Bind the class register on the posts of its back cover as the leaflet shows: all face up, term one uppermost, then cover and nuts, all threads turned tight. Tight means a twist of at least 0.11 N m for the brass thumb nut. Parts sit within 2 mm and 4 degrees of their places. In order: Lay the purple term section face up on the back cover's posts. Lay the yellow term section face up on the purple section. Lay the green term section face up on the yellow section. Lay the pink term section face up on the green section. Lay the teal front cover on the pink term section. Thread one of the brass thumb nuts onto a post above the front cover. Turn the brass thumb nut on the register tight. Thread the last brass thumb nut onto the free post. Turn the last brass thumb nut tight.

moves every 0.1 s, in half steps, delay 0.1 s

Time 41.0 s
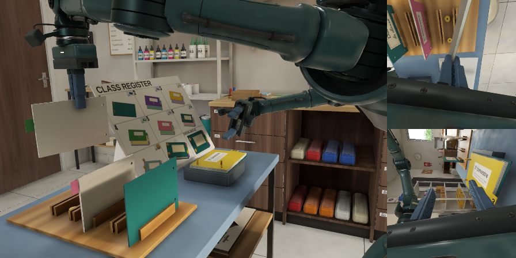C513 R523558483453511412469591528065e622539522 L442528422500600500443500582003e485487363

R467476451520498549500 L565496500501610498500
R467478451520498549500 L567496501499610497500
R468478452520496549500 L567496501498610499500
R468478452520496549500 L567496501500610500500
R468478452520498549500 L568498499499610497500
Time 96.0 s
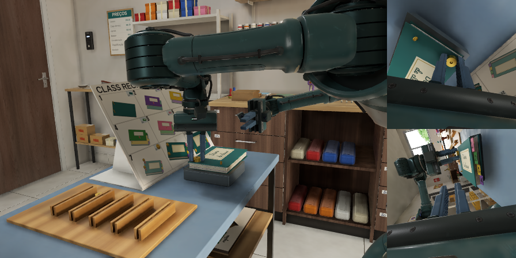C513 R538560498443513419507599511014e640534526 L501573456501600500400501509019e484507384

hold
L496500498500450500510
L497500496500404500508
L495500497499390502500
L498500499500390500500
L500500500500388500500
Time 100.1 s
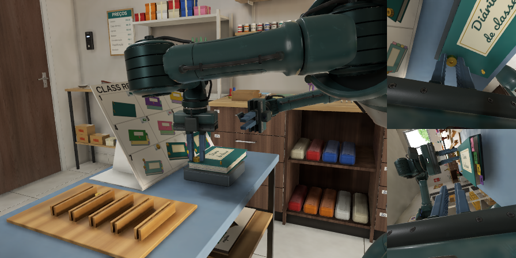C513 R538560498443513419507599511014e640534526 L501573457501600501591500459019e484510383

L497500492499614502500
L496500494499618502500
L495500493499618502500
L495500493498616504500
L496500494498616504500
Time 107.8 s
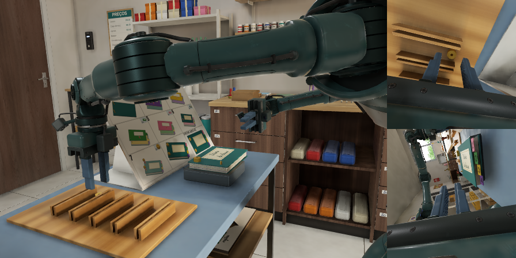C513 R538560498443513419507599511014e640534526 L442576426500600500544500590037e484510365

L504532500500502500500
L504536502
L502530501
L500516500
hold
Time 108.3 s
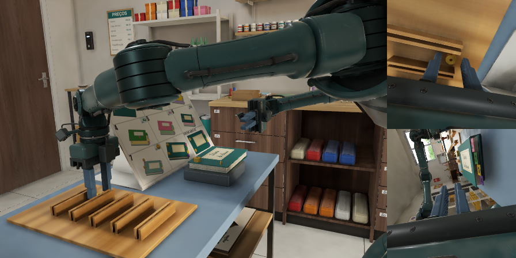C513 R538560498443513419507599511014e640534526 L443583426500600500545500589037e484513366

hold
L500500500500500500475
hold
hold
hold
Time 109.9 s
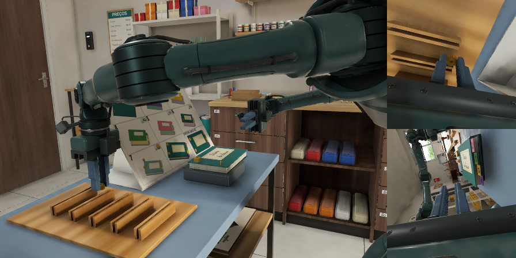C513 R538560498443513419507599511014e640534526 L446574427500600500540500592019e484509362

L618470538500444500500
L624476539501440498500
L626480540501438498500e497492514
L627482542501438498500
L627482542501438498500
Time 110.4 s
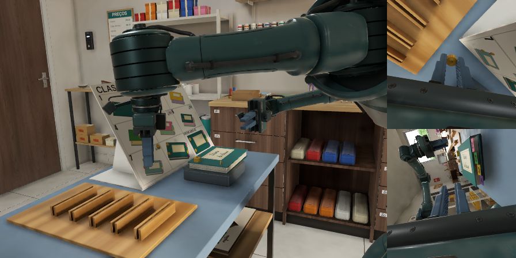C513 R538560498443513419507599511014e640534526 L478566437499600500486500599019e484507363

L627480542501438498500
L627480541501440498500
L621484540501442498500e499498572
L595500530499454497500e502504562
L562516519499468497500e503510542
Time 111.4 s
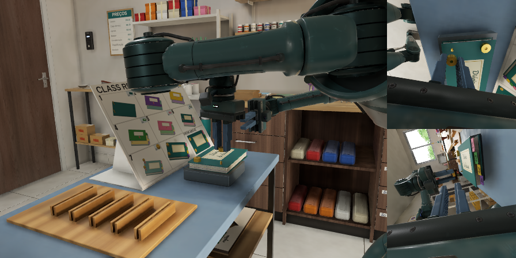C513 R538560498443513419507599511014e640534526 L518564449500600500428500570019e484509382

L498504499
L498510499
L498512499
L498510499
L497510496
L497512496
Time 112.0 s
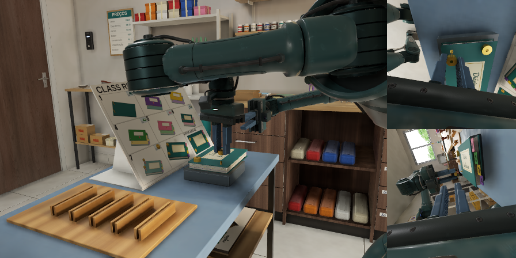C513 R538560498443513419507599511014e640534526 L517567449500600500429500570019e484510382

L499512497
L498510499
L498510499
L498512499
L498512499
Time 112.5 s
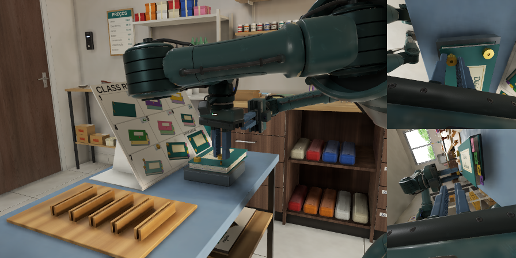C513 R538560498443513419507599511014e640534526 L517570449500600500429500570019e484511381

L500510500
L500510500
L500510500
L500510500
L500500500
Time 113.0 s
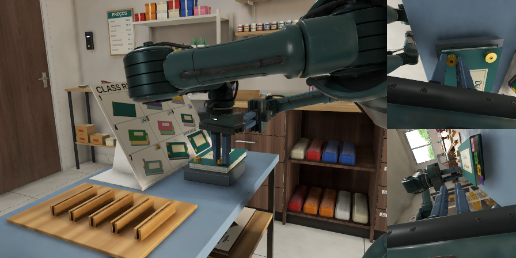C513 R538560498443513419507599511014e640534526 L517572448500600500428500570019e484512381

hold
hold
hold
hold
hold
L500500500500548500504
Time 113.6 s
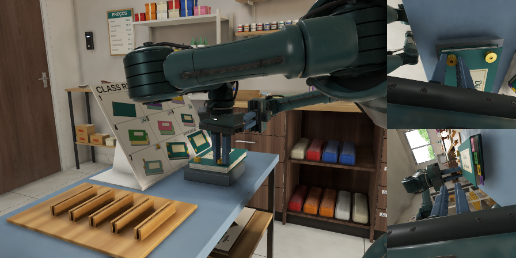C513 R538560498443513419507599511014e640534526 L517572448500600500428500570019e484512381

L500500500500598500500
L500500500500616500500
L500500500500616500500
L500500500499616502500e498484504
L499500502499618502500
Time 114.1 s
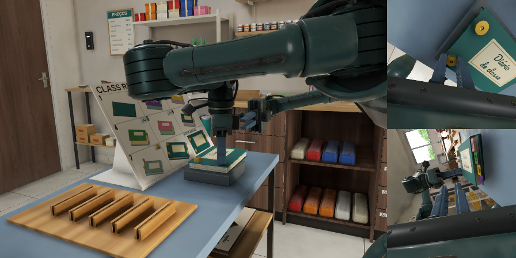C513 R538560498443513419507599511014e640534526 L517572448500600500523500597019e484510381

L499500502500618500500
L500500500500618500500
L500500500499618502500
L500500500500618500500
L500500500500616500500e499486502
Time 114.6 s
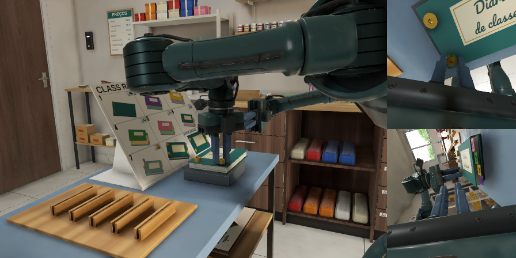C513 R538560498443513419507599511014e640534526 L516572448500600500598500521019e484509382

L500500500500616500500
L500500500499618502500
L500500500499618502500
L500500500500618500500
L500500500500618500500
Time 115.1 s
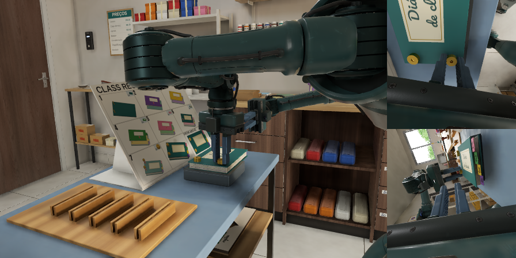C513 R538560498443513419507599511014e640534526 L516572448500600501562501422019e483507382

L502500501500616500500e501490503
L502500501499616502500
L500500500499618502500
L500500500500618500500
L500500500500618500500
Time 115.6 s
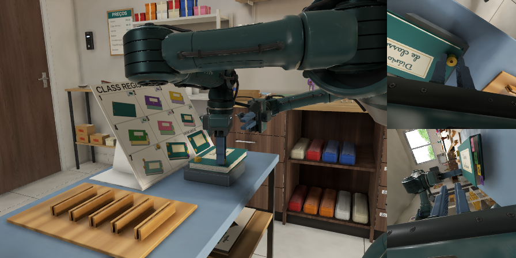C513 R538560498443513419507599511014e640533526 L517572449500600501457501410019e483505382

L501500498499618502500
L501500498499616502500
L501500498497616501500e498486504
L499500497497618501500
L499500497497610501500
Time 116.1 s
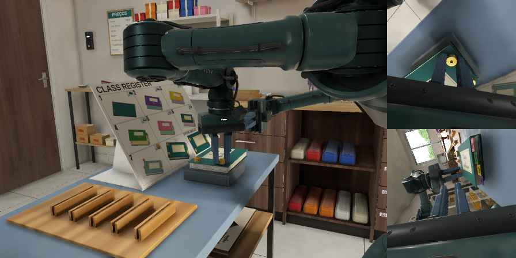C513 R538560498443513419507599511014e640534526 L517572449500600500400500500019e483503383

L500500500500568500500
L500500500
L500500500500504500500
hold
hold
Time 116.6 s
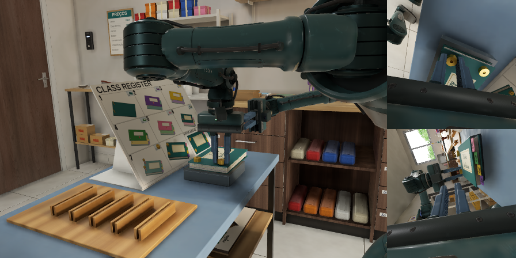C513 R538560498443513419507599511014e640534526 L517572448500600500405500530019e483503383

L500500500500450500510
L500500500500400500508
L500500500500384500500e500502500
L500500500500384500500
L499500502500384500500
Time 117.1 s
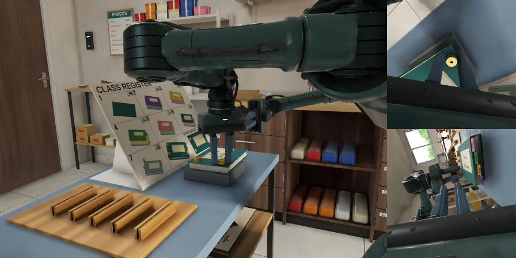C513 R538560498443513419507599511014e640534526 L517572448500600500413500451027e483504383

L500500500501384498500
L500500500503384499500e501504498
L500500500500382500500
L500500500500382500500
L500500500500384500500
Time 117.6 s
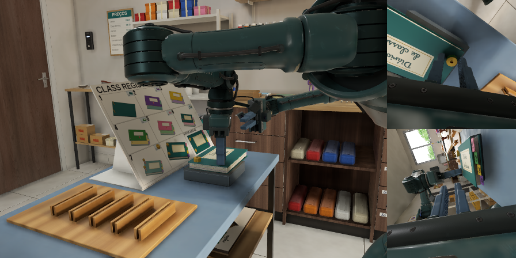C513 R538560498443513419507599511014e640534526 L517572449500600500506500400027e483506382

L500500500500384500500e500504500
L500500500501382498500
L500500500502382501500
L500500500500384500500e500504500
L500500500500384500500
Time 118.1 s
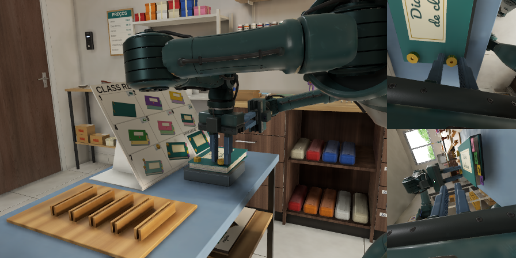C513 R538560498443513419507599511014e640534526 L517572449500600500592500461027e484507382

L500500500500384500500
L500500500500384500500
L500500500500382500500e500504500
L500500500502382501500
L500500500502384501500
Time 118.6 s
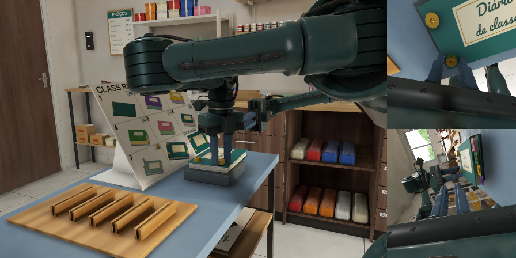C513 R538560498443513419507599511014e640534526 L517572449499600500575501566027e484509382

L500500500501384498500e501506498
L500500500501384498500
L500500500500384500500
L501502498500382500500
L500500500500382500500e499504497
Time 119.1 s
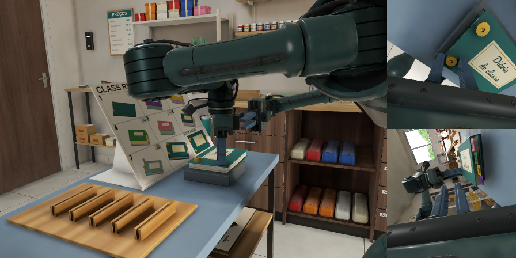C513 R538560498443513419507599511014e640534526 L517572449500600500475500597027e484512381

L500500500500392500500
L500500500500434500500
L500500500500476500500
hold
hold
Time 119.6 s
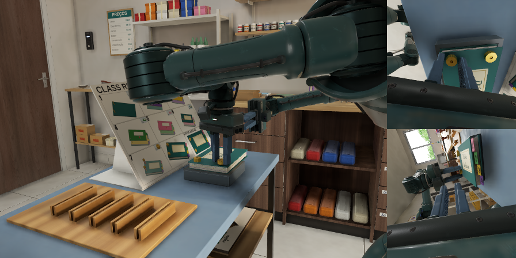C513 R538560498443513419507599511014e640534526 L517572448500600500429500571027e484513381

L500500500500552500487
L500500500500600500500
L500500500500616500500
L500500500500618500500e499488502
L500500500500618500500
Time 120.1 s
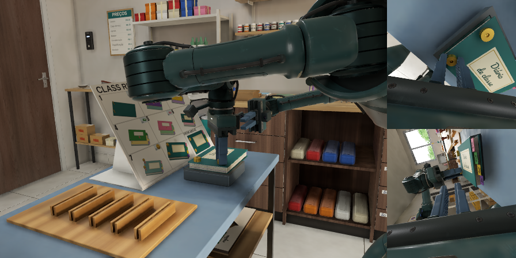C513 R538560498443513419507599511014e640534526 L517572448500600500504500600019e484511381

L500500500499616502494
L500500500499616502500
L499500502499618502500
L499500502500618500500e500486504
L500500500500616500500
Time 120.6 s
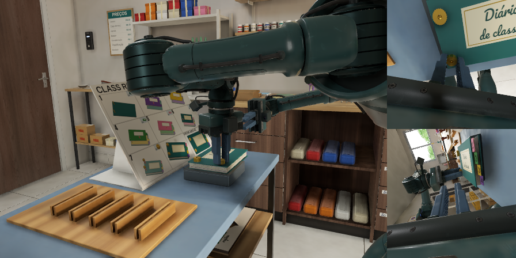C513 R538560498443513419507599511014e640534526 L516572448500600500591500541019e484509382

L500500500500616500500
L500500500500618500500
L500500500499618502500
L500500500499616502500
L500500500500618500500e499486502
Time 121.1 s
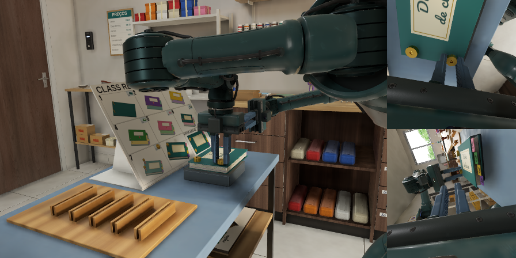C513 R538560498443513419507599511014e640534526 L516572448499600500577501436019e484507382

L502500501500618500500
L502500501499618502500
L500500500500616500500
L500500500500616500500
L500500500499618502500
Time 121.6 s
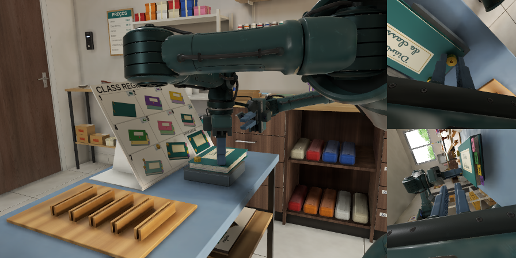C513 R538560498443513419507599511014e640535527 L517573449500600501476501403019e483505382

L500500500499618502500e499486502
L501500498500616500500
L501500498497616501500
L501500498497618501500
L499500497499618502500
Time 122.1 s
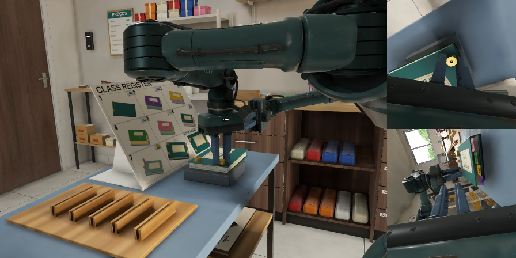C513 R538560498443513419507599511014e640534526 L517573449500600500402500479019e483503383

L499500497500608500500
L498500499500568500500
L500500500
hold
L500500500500500500500
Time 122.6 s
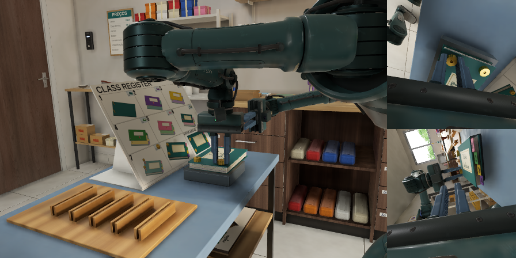C513 R538560498443513419507599511014e640534526 L517573448500600501405500531019e483503382

hold
L500500500500492500510
L500500500500450500508e500492504
L500500500500406500500
L500498500500388500500
L500500500500384500500
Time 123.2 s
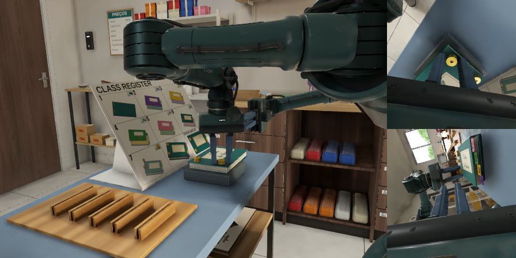C513 R538560498443513419507599511014e640534526 L517572448500600500404500473027e483503382

L500500500501382498500
L500500500501384498500
L500500500500384500500e500504500
L500500500500382500500
L500500500500382500500
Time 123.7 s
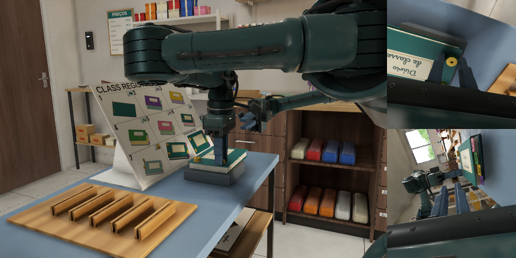C513 R538560498443513419507599511014e640534526 L517572448500600500482500402027e483505382

L500500500501384498500e502506501
L500500500500384500500
L500500500500382500500
L500500500502382501500e499504497
L500500500502384501500
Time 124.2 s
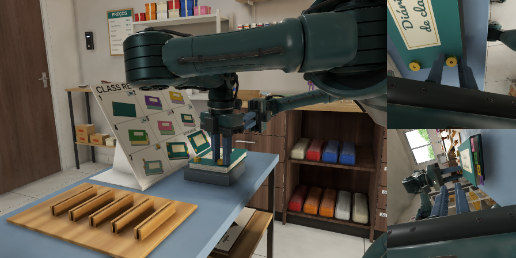C513 R538560498443513419507599511014e640534526 L517572448499600500581501441027e484507382

L500500500501384498500
L500500500501382498500
L500502500500382500500e500504500
L500500500500384500500
L500500500500384500500
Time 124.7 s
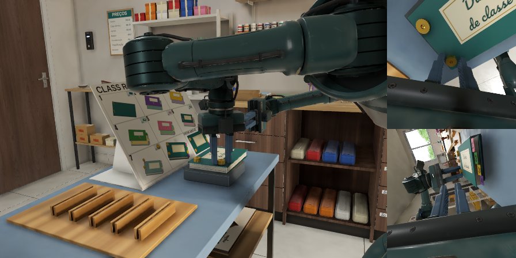C513 R538560498443513419507599511014e640534526 L517572449500600500589500546027e484509382

L500500500500382500500
L500500500500382500500e500504500
L500500500500384500500
L500500500500384500500
L500500500500382500500
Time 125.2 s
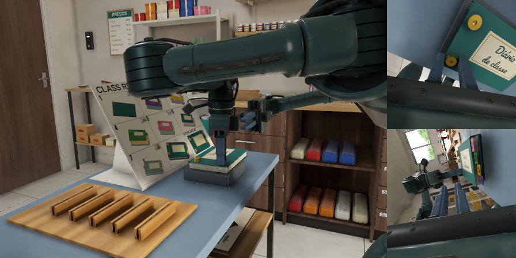C513 R538560498443513419507599511014e640534526 L517572448500600500498500600027e484511381

L500500500501382498500e501504498
L500500500500392500500
L500500500500432500500
hold
hold
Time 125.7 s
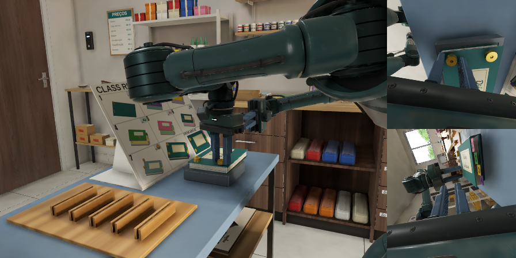C513 R538560498443513419507599511014e640534526 L517573449500600500430500571027e484513381

hold
L500500500500550500487
L500500500500598500500
L500500500500616500500
L500500500499618502500e498486504
